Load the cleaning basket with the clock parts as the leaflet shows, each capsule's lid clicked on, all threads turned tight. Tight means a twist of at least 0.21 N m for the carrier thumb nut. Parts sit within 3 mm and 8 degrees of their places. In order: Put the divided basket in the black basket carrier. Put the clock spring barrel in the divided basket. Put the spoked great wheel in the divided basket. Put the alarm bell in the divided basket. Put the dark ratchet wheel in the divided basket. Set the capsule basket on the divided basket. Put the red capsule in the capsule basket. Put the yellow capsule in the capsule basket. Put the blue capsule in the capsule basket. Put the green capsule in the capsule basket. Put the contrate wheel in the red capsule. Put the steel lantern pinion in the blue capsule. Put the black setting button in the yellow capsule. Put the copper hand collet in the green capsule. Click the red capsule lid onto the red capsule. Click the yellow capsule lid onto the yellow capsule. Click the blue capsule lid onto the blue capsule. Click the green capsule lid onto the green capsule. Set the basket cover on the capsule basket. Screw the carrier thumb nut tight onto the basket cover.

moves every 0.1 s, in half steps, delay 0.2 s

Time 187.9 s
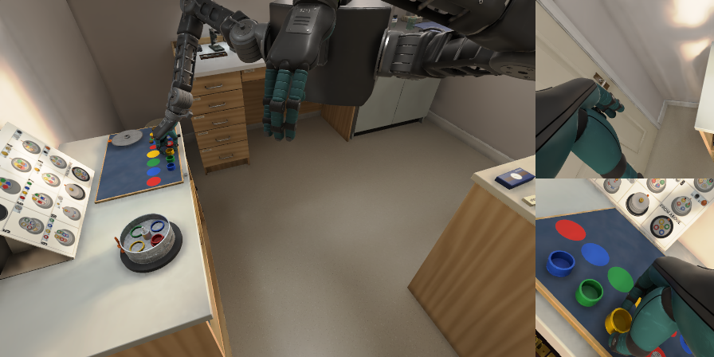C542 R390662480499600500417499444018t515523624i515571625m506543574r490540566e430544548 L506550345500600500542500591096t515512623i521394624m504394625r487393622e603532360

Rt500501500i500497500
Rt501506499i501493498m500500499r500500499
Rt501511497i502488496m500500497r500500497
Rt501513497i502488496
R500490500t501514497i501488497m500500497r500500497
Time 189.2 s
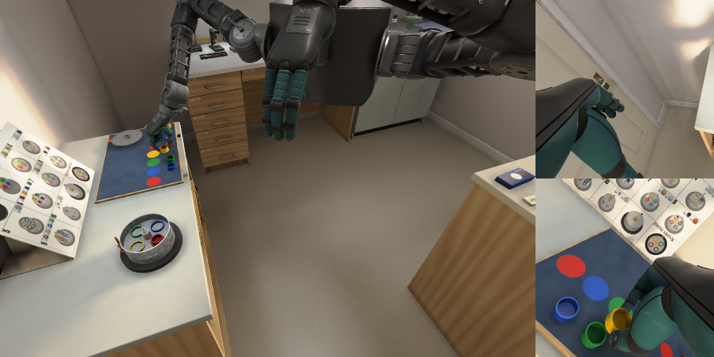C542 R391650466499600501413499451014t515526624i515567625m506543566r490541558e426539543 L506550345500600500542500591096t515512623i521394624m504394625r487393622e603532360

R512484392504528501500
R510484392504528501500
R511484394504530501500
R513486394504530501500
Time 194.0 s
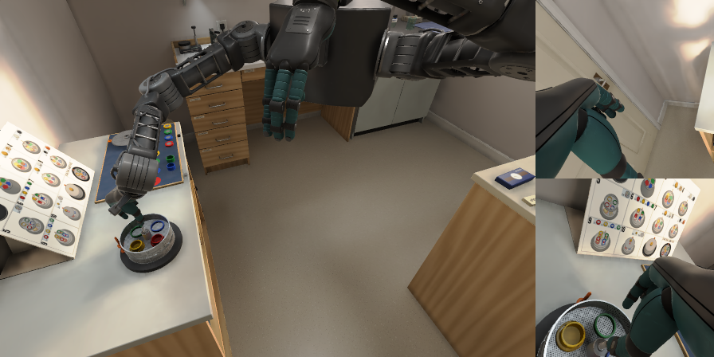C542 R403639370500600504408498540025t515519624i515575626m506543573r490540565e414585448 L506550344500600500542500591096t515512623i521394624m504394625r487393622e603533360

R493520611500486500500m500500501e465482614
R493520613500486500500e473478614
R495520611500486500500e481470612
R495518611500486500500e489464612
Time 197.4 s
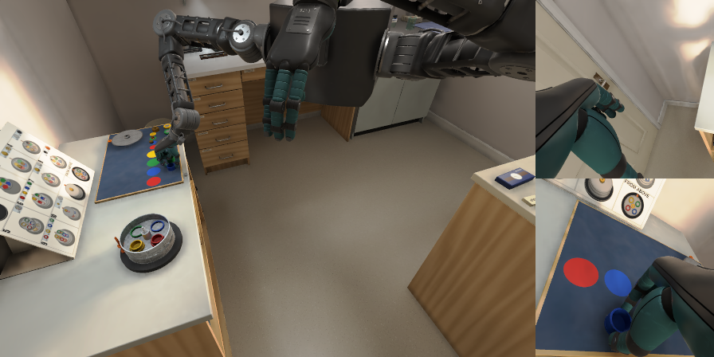C542 R398662455499600501400499505016t515524624i515567626m506543574r490540566e408558523 L506550345500600500542500591096t515512623i521394624m504394625r487393622e603533360

Rm500500497r500500497
R500498500t501514497i502488497m500500497r500500497
R501480498m500500497r500500497
R502460491m500500497r500500497
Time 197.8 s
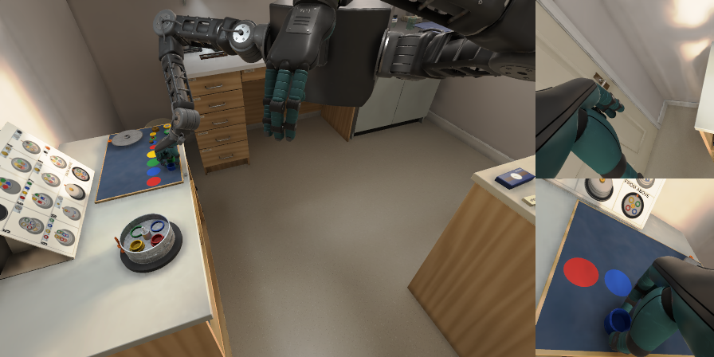C542 R398662455499600501400499505015t515524624i515565625m507543572r490540563e408558523 L506550345500600500542500591096t515512623i521394624m504394625r487393622e603533360

R505446470498502500500
R508444442498506500500t501513497m500500497r500501497
R516458416498510500500
R517472403496514501500m500500497
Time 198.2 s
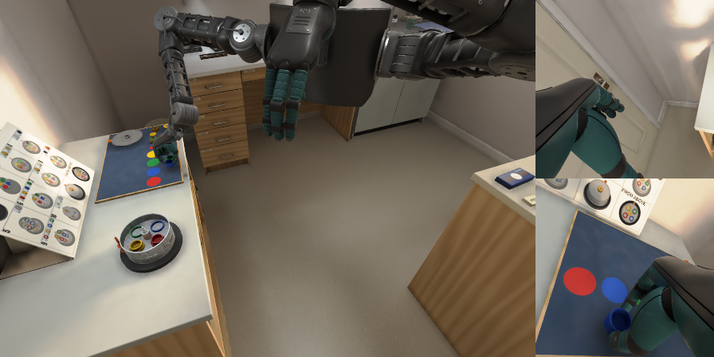C542 R399655452498600500400498506015t515525624i516566625m507543568r490540559e409556525 L506550345500600500542500591096t515512623i521394624m504394625r487393622e603533360

R517480397494516501500m500500497r500501499
R517482397494516501500
R519482396496516501500e483558399
R519482396496518501500m500502499r499501499e490550393
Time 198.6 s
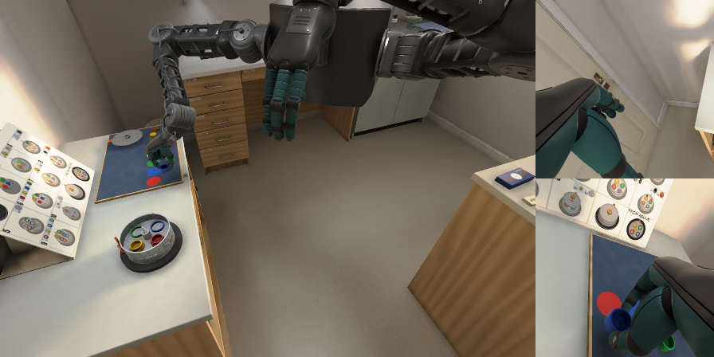C542 R402648433498600497401498516015t515525624i515566625m507543564r490541557e404568512 L506550345500600500542500591096t515512623i521394624m504394625r487393622e603533360

R517480397494518501500e498544393
R517482397494518501500
R518482399495518503500
R519482396495516503500
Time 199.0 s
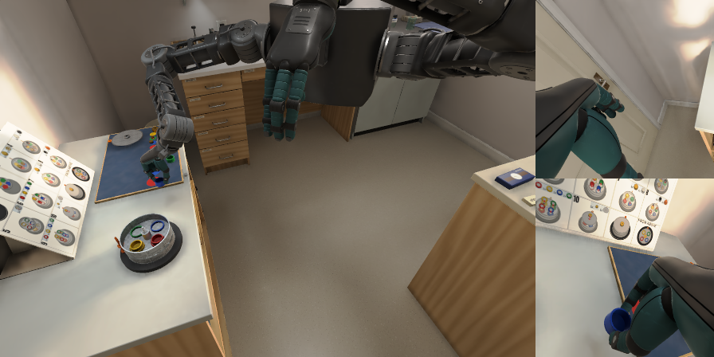C542 R406644410497600494404498528015t515525624i515566625m507545563r489543556e402579490 L506550344500600500542500591096t515512623i521394624m504394625r487393622e603533360

R519484396494514501500
R516492401494512501500e531514402
R513514419496508501500
R510538440498504500500
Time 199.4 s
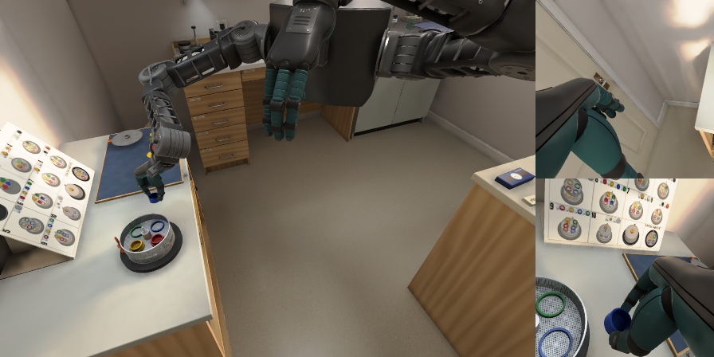C542 R410641388494599491408498540016t515525624i515566625m507545563r489543556e406587468 L506550345500600500542500591096t515512623i521394624m504394625r487393622e603533360

R507550469
R502544491
R498524500
hold
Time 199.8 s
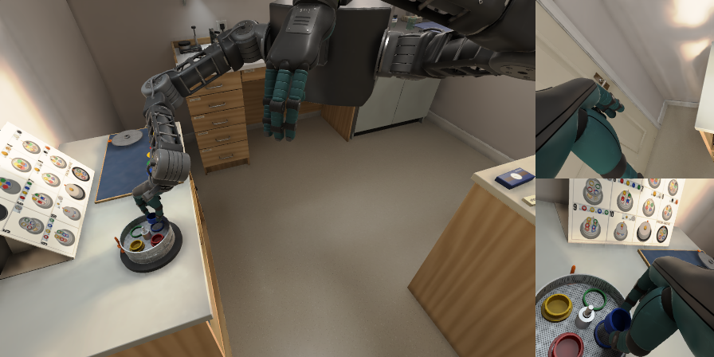C542 R413647375494599490410499544016t515525624i515566625m507545563r489543556e412590455 L506550344500600500542500591096t515512623i521394624m504394625r487393622e603532360

R500500500
hold
R500502502
R502504501
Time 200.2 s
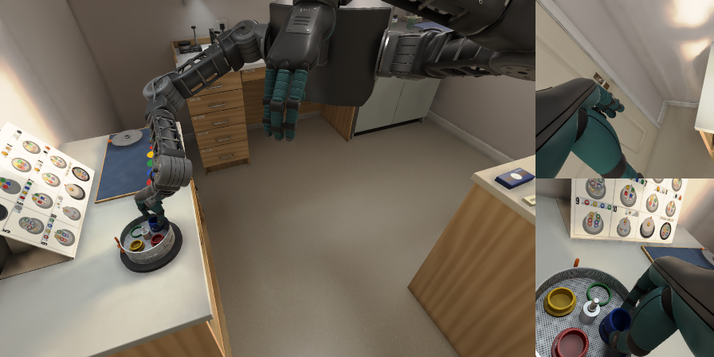C542 R413650375494599490410499543016t515525624i515566625m507545563r489543556e413591455 L506550345500600500542500591096t515512623i521394624m504394625r487393622e603532360

R502506501
R502506500
R500506500
R500504500
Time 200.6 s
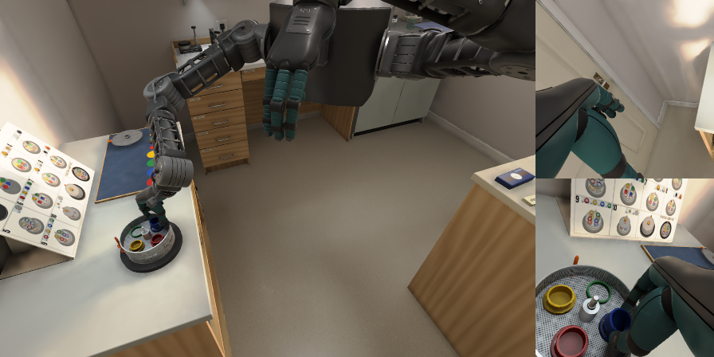C542 R413651375494599490410499543016t515525624i515566625m507545563r489543556e413592455 L506550345500600500542500591096t515512623i521394624m504394625r487393622e603532360

R500504500
R500504502
R502506501
R500506500507500496500
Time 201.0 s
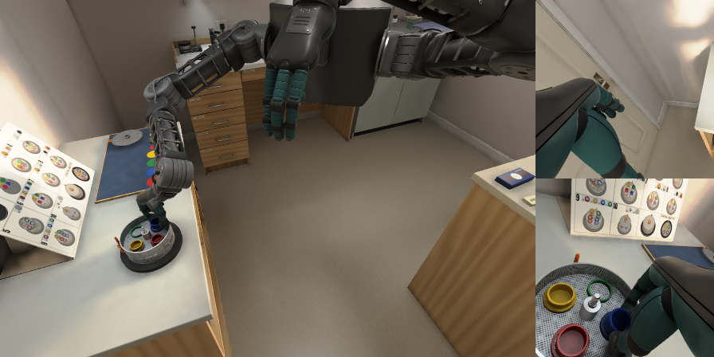C542 R413652375494599490410499543016t515525624i515566625m507545563r489543556e413592455 L506550345500600500542500591096t515512623i521394624m504394625r487393622e603532360

R499504496513500493500
R499502496511500495500
hold
hold
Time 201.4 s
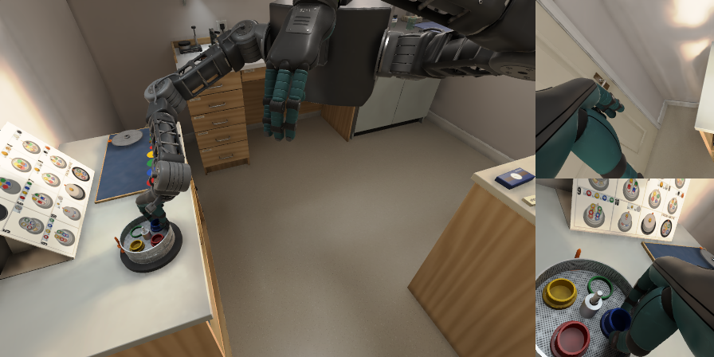C542 R413653375497600496410499543016t516525624i515566625m507545563r489543556e414592453 L506550344500600500542500591096t515512623i521394624m504394625r487393622e603532360

R500502500t502510498i501490498
R500504500t500503499i500497499
R500504500t500499500i500501500
R500500500t500497500i501503500
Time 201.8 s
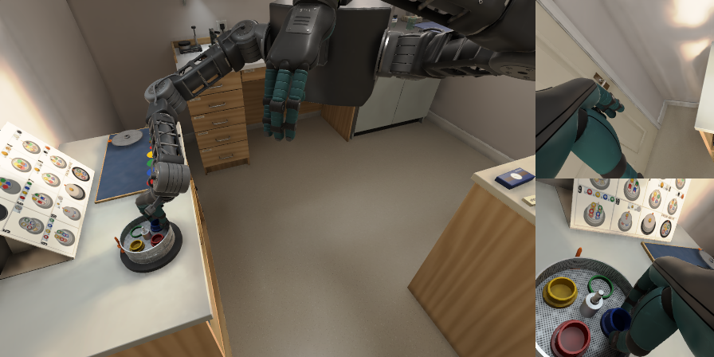C542 R413653375497600497410498543016t516525624i515566626m507545563r489543556e414592452 L506550345500600500542500591096t515512623i521394624m504394625r487393622e603532360

R500482500t500495500i501505500
R499460502t500493500i500508500m500499505r500498504
R496436516t499497500i499506500m500498507r500499505e481472515
R492428535500498500500i499503500m500498507r500500506e471462532
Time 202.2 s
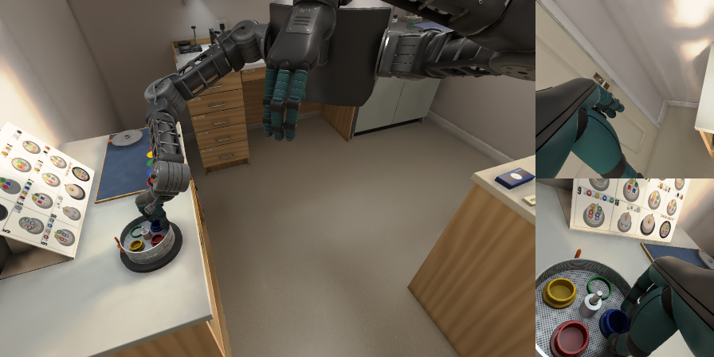C542 R413651375497600497410498543022t516521624i516571626m507545563r489543556e414592453 L506550345500600500542500591096t515512623i521394624m504394625r487393622e603532360

R485452565500490500500m500500506r501499506e461468567
R480486592502478500500e459476599
R479510606504470499500m499500503r500499503e462474619
R477516607502466500500
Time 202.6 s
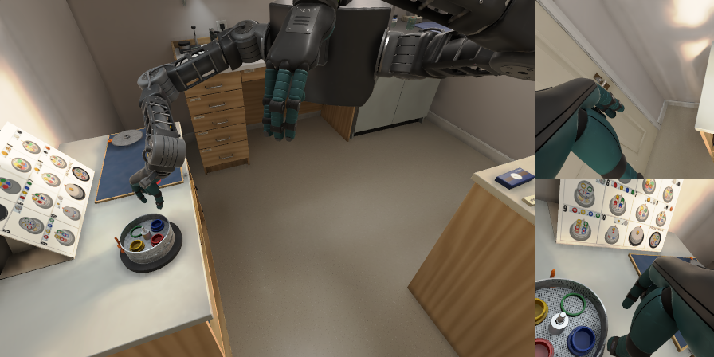C542 R411639385496600496408498539026t515518624i515575626m507543572r490541564e408586460 L506550344500600500542500591096t515512623i521394624m504394625r487393622e603532360

R477518605502464500500m500500501r500500501
R479518604502464500500
R480518602502462500500i500499500
R477518598502462500500
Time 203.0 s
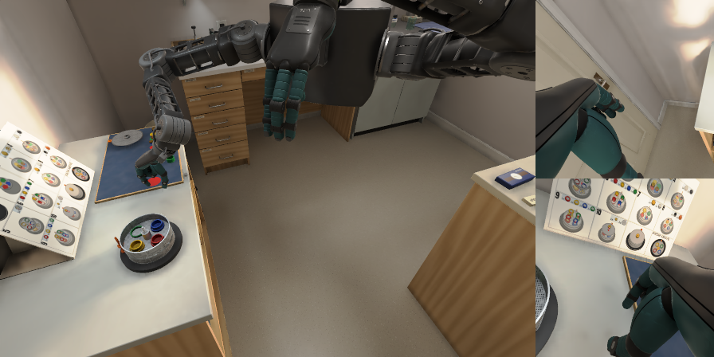C542 R406642408498600497401498514026t515519624i515575626m506543574r490540566e402579487 L506550345500600500542500591096t515512623i521394624m504394625r487393622e603533360

R477518598504462499500
R479516598502464500500
R480516600502464500500
R478516602502462500500
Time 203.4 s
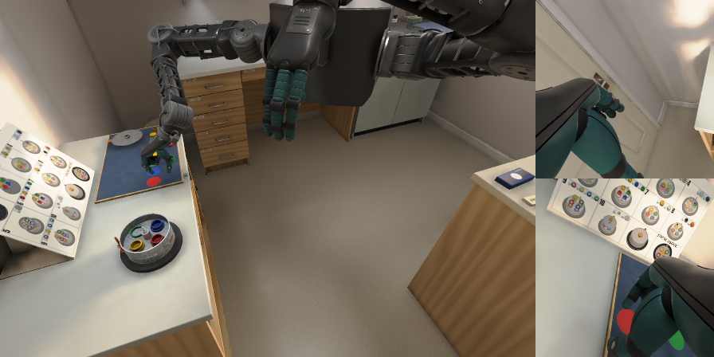C542 R401646429498600498401498486025t515519624i515575626m506543574r490540566e404567513 L506550345500600500542500591096t515512623i521394624m504394625r487393622e603533360

R476518603502462500500e562422581
R476518603500464500500
R479518598500468500500
R482520591502474500500
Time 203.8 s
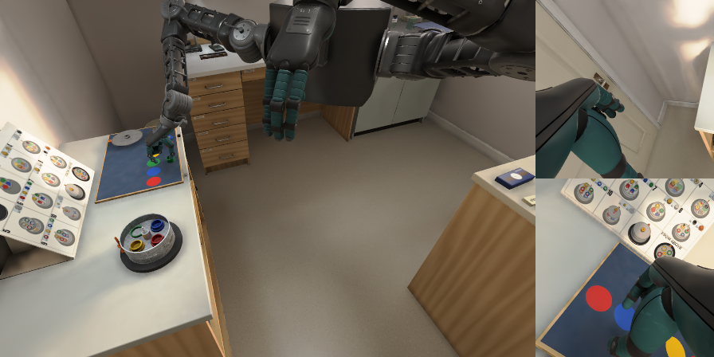C542 R396650450499600500409499459025t515519624i515575626m506543574r490540566e415549533 L506550345500600500542500591096t515512623i521394624m504394625r487393622e603533360

R486526567500482500500
R490528544500490500500
R495520520
hold
